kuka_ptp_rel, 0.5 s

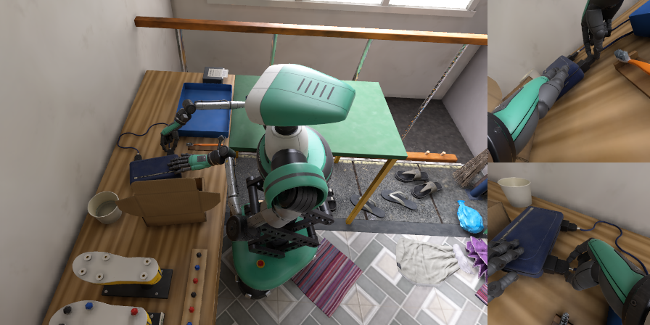R joints 10 47 -2 108 65 -60 19, 505 -260 26, -2 49 -87, 100 4 0, 5, tips 9 39 122, 15 73 126, 6 45 63, -10 43 56, -22 41 51. L joints 41 2 -80 102 -26 -91 76, 412 -146 0, 38 -3 -93, -93 4 -38, 30, tips 56 -104 74, 28 -143 97, 6 -154 101, -16 -145 97, -40 -123 85. Torso joints 219. Base. Camera 283 666 1094, -9 -61 -79, -99 10 3

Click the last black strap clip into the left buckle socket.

R: PTP_REL {A1 2.27, A2 3.97, A3 4.67, A4 0.75, A5 4.20, A6 -4.80, A7 2.51}
R: GRIP(23.2)
R: SET_thumb({thumb_x 4.0, thumb_y -21.1, thumb_z 3.5})
R: SET_index({index_x -0.4, index_y 4.0, index_z 0.0})
R: SET_middle({middle_x 0.0, middle_y -2.1, middle_z 8.3})
R: SET_ring({ring_x 0.4, ring_y -1.1, ring_z 5.0})
R: SET_little({little_x -0.5, little_y -2.2, little_z 5.1})
L: PTP_REL {A1 1.35, A2 -1.18, A3 2.03, A4 9.39, A5 0.56, A6 -9.46, A7 -5.38}
L: GRIP(12.5)
L: SET_index({index_x -1.6, index_y -4.5, index_z -4.2})
L: SET_middle({middle_x -1.4, middle_y 2.6, middle_z 2.2})
L: SET_ring({ring_x -2.2, ring_y -1.1, ring_z -1.2})
SET_torso({t1 0.8})
SET_base({forward 0.4, left -0.4, turn_left -0.06})
